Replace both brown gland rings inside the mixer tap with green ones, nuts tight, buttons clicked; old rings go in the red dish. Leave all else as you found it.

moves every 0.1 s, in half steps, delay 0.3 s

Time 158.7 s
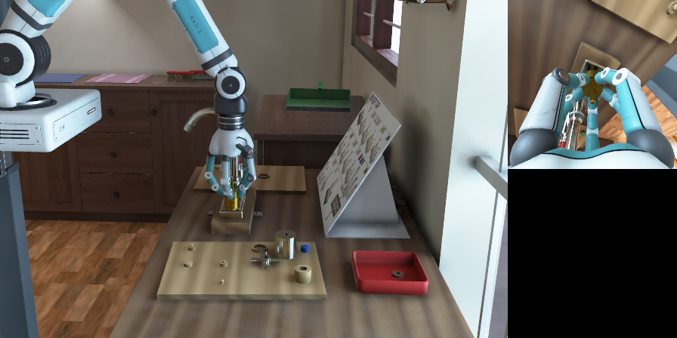C517 R487614577500600500421500561027t500479646i521491646m513517646r488518646l480496646e428468575

R496496499500602500500t500514492i481513487m485485488r510481488l523501487
R496496499501602498500t500516491i479515485m482483486r510479486l526500485
R496496499501596498500t500517491i478516485m480484486r509478486l527498485
R496496499502562501500i479518485m478485485r507477486l527495485
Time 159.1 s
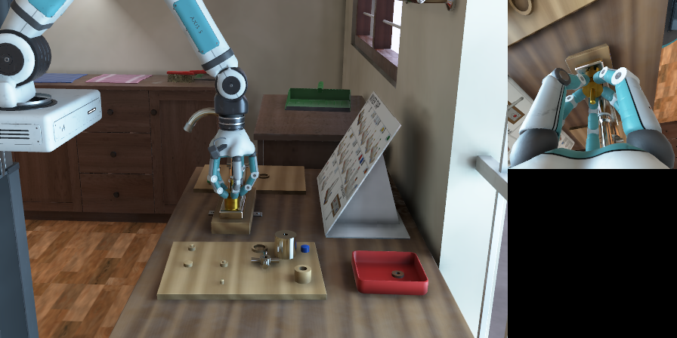C517 R487614577500600499483501599026t500479646i520489646m515516645r490518645l480498646e428468575

R496496499502526501500i480520484m476487485r505476486l527491485
Rt500517490m475488485r504475486l527489485
Ri481522484m474489485r503475486l528487485
Rt500513493i482514488m482488489r506482490l523493489
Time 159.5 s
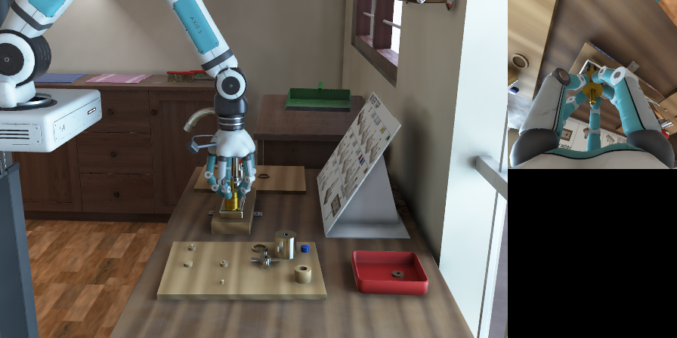C517 R487615576500600500543500590026t500479646i518487645m518513645r494520645l480502645e428468575

Rt500505498i494505497m493497497r501493497l507498497
Rt500499500i499498500m501500500r500501500l500501500
R496496499500502500500i500498500m500501500l499500500
Ri500499500m500501500r499500500l500499500
